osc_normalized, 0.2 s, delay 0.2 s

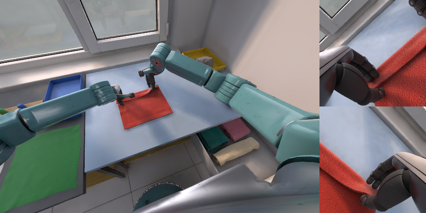R 643 -139 753, -19 4 -98, 98 6 -19, 25, tips 15 27 124, 21 66 126, 4 67 125. L 623 33 732, 6 -7 -100, -100 1 -6, 24, tips 15 -27 124, 21 -66 126, 5 -66 125. Base. Head -20 54. Camera 202 -25 1205, 55 -20 -81, -34 -94 0

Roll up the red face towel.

[0.016, -0.006, -0.070, 0.008, -0.085, 0.001, 0.48, 0.000, 0.000, 0.000, 0.000, 0.000, 0.000, 0.000, 0.000, 0.000, 0.000, 0.000, 0.000, 0.000, 0.000, 0.000, 0.50, 0.000, 0.000, 0.000, 0.000, 0.000, 0.000, 0.000, 0.000, 0.000, 0.000, 0.000, 0.000, 0.000, 0.000]
